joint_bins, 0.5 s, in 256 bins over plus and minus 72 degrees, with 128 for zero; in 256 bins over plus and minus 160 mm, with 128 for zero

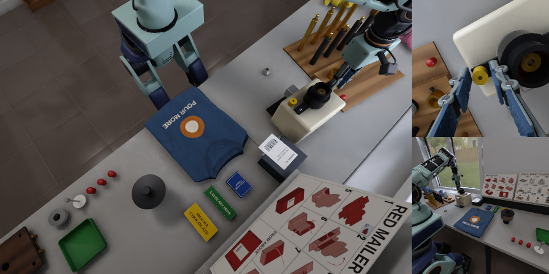R joints -3 63 48 56 -44 76 -118, 635 254 196, 1 0 -100, -33 -94 0, 32. Torso joints 355. Base. Camera 651 -308 759, -29 22 -93, 68 73 -4

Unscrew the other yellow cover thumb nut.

122 123 111 128 144 123 236 60 127 128 128 128
